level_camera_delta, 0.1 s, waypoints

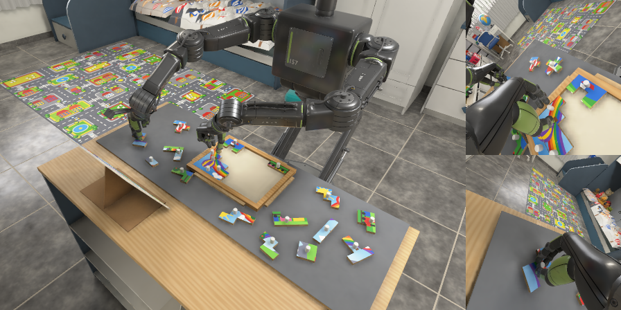R -327 693 915, 0 100 0, -48 0 87, 5, tips 15 37 125, 24 56 125, 6 58 125, -10 40 64, -21 39 57. L -45 665 825, 0 100 0, 59 0 -80, 22, tips 16 -28 124, 24 -66 126, 6 -65 125, -10 -40 66, -21 -39 59. Base. Camera 732, 2 65 76, 100 -3 0

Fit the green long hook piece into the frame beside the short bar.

R505467497500500500497t501503499i500499500m500499500r500500501l500500500 L544496444501451500499t500501500i500500500m500499500r500500499l499500500 B500500500
